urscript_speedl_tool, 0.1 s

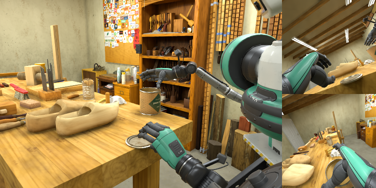R 30 197 1017, -78 55 -31, -47 -17 87, 96, tips 15 -37 106, 21 130 107, 4 130 108, -13 131 105, -31 125 83. L 30 293 602, -58 31 76, 30 94 -15, 36, tips 15 -21 125, 21 -72 125, 4 -72 125, -12 -73 122, -27 -75 109. Camera 355, 0 24 97, 100 0 0

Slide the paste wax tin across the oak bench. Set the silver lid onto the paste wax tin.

speedl(in_tool([-0.191, -0.019, -0.079, -0.31, 0.50, 0.43]), a=5) # right
rq_move(0) # right
set_thumb([0.000, 0.000, 0.000]) # right
set_index([0.000, 0.000, 0.000]) # right
set_middle([0.000, 0.000, 0.000]) # right
set_ring([0.000, 0.000, 0.000]) # right
set_little([0.000, 0.000, 0.000]) # right
speedl(in_tool([0.027, 0.123, 0.006, 0.52, 0.28, 0.30]), a=5) # left
rq_move(160) # left
set_thumb([0.000, 0.000, 0.000]) # left
set_index([0.000, 0.000, 0.000]) # left
set_middle([0.000, 0.000, 0.000]) # left
set_ring([0.000, 0.000, 0.000]) # left
set_little([0.000, 0.000, 0.000]) # left
